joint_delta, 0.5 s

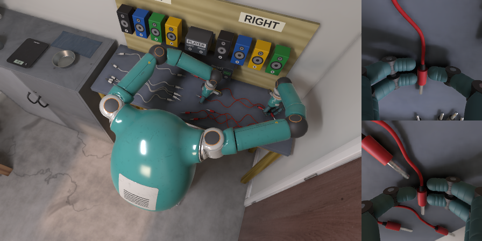R joints 115 91 -108 88 102 -79 66, 477 -491 861, -14 -12 -98, 66 -75 0, 13, tips 0 -16 130, 12 14 130, -12 14 130. L joints 129 17 -98 81 106 -80 79, 437 -94 860, 3 18 -98, -99 12 -1, 13, tips 0 16 129, 12 -16 129, -12 -13 130. Torso joints 408. Base. Camera -293 -224 1978, 43 16 -89, 36 -93 1

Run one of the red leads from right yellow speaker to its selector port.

R500500500500500501500495t500500500i500493501m500499500 L497496498497501498498498t500501500i500505502m500501500 B500500500
